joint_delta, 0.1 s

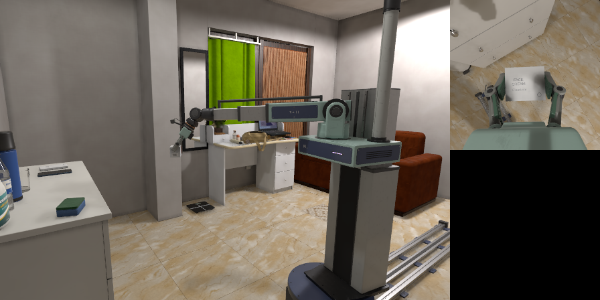R joints 40 88 125 119 16 -56 153, 713 -493 968, 55 -17 -82, -31 -95 0, 65. Torso joints 691. Base. Camera 1020 963 1212, -38 -91 -17, -92 39 0

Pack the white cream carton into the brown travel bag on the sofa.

R500500500500500500500498 B443489476
